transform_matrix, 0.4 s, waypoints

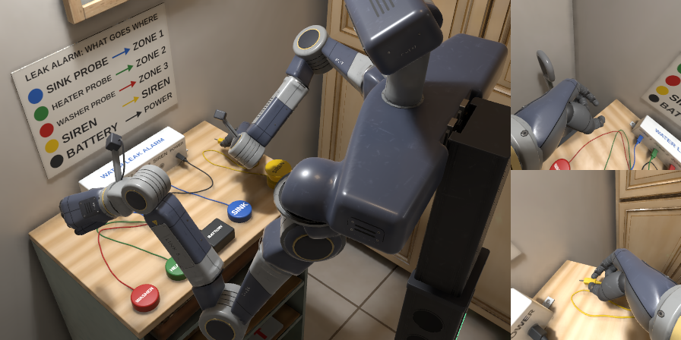R 555 -207 49, 73 -8 -68, -6 -100 5, 0, tips 15 35 124, 16 57 125, 7 44 63, -10 41 57, -22 41 51. L 561 290 223, 57 -40 -72, -57 -82 0, 13, tips 15 -27 124, 15 -67 126, 6 -43 74, -10 -40 66, -21 -39 60. Base. Camera -196 806 1072, 41 -62 -67, -85 -53 -2
right matrix: 0.684 -0.059 0.728 0.555 -0.004 -0.997 -0.077 -0.207 0.730 0.050 -0.682 0.049; gripper: 0.000; thumb: 0.015 0.035 0.124; index: 0.016 0.057 0.125; middle: 0.007 0.044 0.063; ring: -0.010 0.041 0.057; little: -0.022 0.041 0.051
left matrix: 0.591 -0.575 0.566 0.561 -0.413 -0.818 -0.400 0.290 0.693 0.003 -0.721 0.223; gripper: 0.013; thumb: 0.015 -0.027 0.124; index: 0.015 -0.067 0.126; middle: 0.006 -0.043 0.074; ring: -0.010 -0.040 0.066; little: -0.021 -0.039 0.060
base: 0.000 0.000 0.000

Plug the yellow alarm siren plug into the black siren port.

right matrix: 0.671 -0.154 0.725 0.574 -0.135 -0.987 -0.085 -0.116 0.729 -0.041 -0.683 0.066; thumb: 0.018 0.055 0.116; index: 0.020 0.038 0.117; middle: 0.007 0.045 0.063; ring: -0.011 0.043 0.055; little: -0.021 0.041 0.051
left matrix: 0.590 -0.575 0.567 0.562 -0.411 -0.818 -0.402 0.290 0.695 0.004 -0.719 0.223; index: 0.015 -0.066 0.125; middle: 0.006 -0.043 0.073; little: -0.021 -0.039 0.059
base: 0.000 0.000 -0.001
